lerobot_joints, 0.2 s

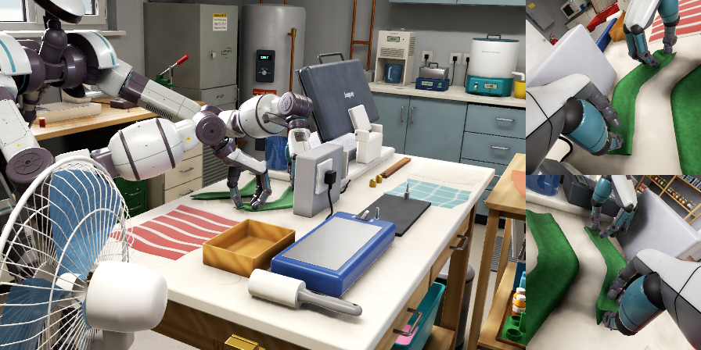R joints 88 25 -53 85 58 -70 1, 855 -1 901, 1 1 -100, 71 71 2, 22, tips 21 34 153, 30 78 154, 6 75 154. L joints 86 30 -36 72 68 -76 -28, 909 204 912, 1 -1 -100, -64 77 -2, 11, tips 22 -41 154, 30 -69 155, 6 -75 155. Torso joints 410. Base. Camera 1573 -1302 1417, -44 85 -28, 88 47 4
{"right_j1.pos": 88.4, "right_j2.pos": 24.6, "right_j3.pos": -52.6, "right_j4.pos": 85.0, "right_j5.pos": 58.0, "right_j6.pos": -70.2, "right_j7.pos": 1.1, "right_grip.pos": 18, "right_thumb_x.pos": 21.3, "right_thumb_y.pos": 34.2, "right_thumb_z.pos": 153.2, "right_index_x.pos": 29.5, "right_index_y.pos": 77.5, "right_index_z.pos": 154.1, "right_middle_x.pos": 6.0, "right_middle_y.pos": 75.3, "right_middle_z.pos": 154.4, "left_j1.pos": 85.9, "left_j2.pos": 30.2, "left_j3.pos": -36.4, "left_j4.pos": 72.4, "left_j5.pos": 67.7, "left_j6.pos": -76.3, "left_j7.pos": -28.1, "left_grip.pos": 9, "left_thumb_x.pos": 21.8, "left_thumb_y.pos": -41.0, "left_thumb_z.pos": 153.6, "left_index_x.pos": 30.1, "left_index_y.pos": -69.4, "left_index_z.pos": 154.8, "left_middle_x.pos": 5.8, "left_middle_y.pos": -74.7, "left_middle_z.pos": 154.5, "t1.pos": 410.0, "forward.pos": 0.0, "left.pos": 0.0, "turn_left.pos": 0.0}

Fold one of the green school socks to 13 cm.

{"right_j1.pos": 88.5, "right_j2.pos": 24.1, "right_j3.pos": -52.7, "right_j4.pos": 83.6, "right_j5.pos": 58.2, "right_j6.pos": -69.8, "right_j7.pos": 0.4, "right_grip.pos": 12, "right_thumb_x.pos": 21.3, "right_thumb_y.pos": 39.1, "right_thumb_z.pos": 153.2, "right_index_x.pos": 29.5, "right_index_y.pos": 74.5, "right_index_z.pos": 154.6, "right_middle_x.pos": 6.0, "right_middle_y.pos": 70.4, "right_middle_z.pos": 154.4, "left_j1.pos": 86.2, "left_j2.pos": 29.3, "left_j3.pos": -36.8, "left_j4.pos": 71.0, "left_j5.pos": 67.5, "left_j6.pos": -76.1, "left_j7.pos": -28.6, "left_grip.pos": 1, "left_thumb_x.pos": 21.3, "left_thumb_y.pos": -46.0, "left_thumb_z.pos": 153.6, "left_index_x.pos": 30.1, "left_index_y.pos": -65.1, "left_index_z.pos": 154.7, "left_middle_x.pos": 5.8, "left_middle_y.pos": -69.7, "left_middle_z.pos": 154.5, "t1.pos": 409.5, "forward.pos": -0.1, "left.pos": -0.1, "turn_left.pos": 0.0}
